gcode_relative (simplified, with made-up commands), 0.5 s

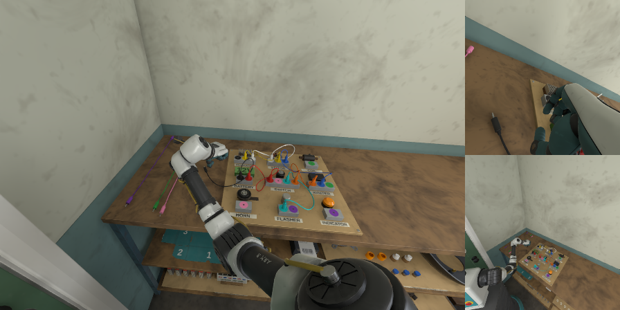R 585 -415 75, 14 -20 -97, 32 -92 24, 13, tips 17 27 106, 17 67 107, 6 43 74, -10 40 66, -21 39 59. Base. Head -41 34. Camera 91 -62 561, 59 -54 -60, -65 -76 4

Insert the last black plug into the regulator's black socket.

G91 G1 X22.8 Y12.1 Z-28.6 A8.9 B-7.7 C-17.9 S12.8
